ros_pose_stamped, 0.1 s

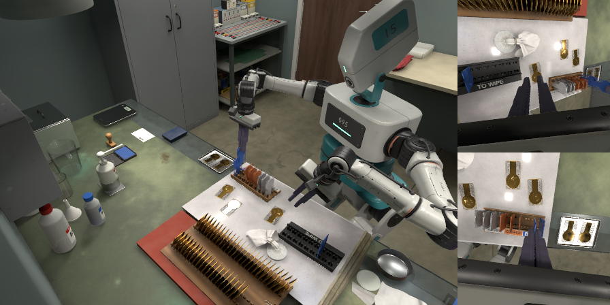R 467 -201 170, 10 4 -99, 34 -94 0, 1. L 439 154 181, 19 -41 -89, 41 -79 45, 16. Base. Camera 914 750 942, -30 -74 -60, -92 40 -3
right_pose: {position: {x: 0.4672, y: -0.2013, z: 0.1703}, orientation: {x: -0.984, y: -0.170, z: -0.054, w: 0.011}}
right_gripper: {position: 0.0007}
left_pose: {position: {x: 0.4390, y: 0.1542, z: 0.1812}, orientation: {x: 0.945, y: 0.229, z: 0.046, w: 0.229}}
left_gripper: {position: 0.0158}
base: {forward: 0.0000, left: 0.0000, turn_left: 0.000}

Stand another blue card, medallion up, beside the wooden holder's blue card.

right_pose: {position: {x: 0.4666, y: -0.2005, z: 0.1303}, orientation: {x: -0.984, y: -0.170, z: -0.054, w: 0.011}}
right_gripper: {position: 0.0000}
left_pose: {position: {x: 0.4238, y: 0.1928, z: 0.1658}, orientation: {x: 0.960, y: 0.224, z: 0.068, w: 0.153}}
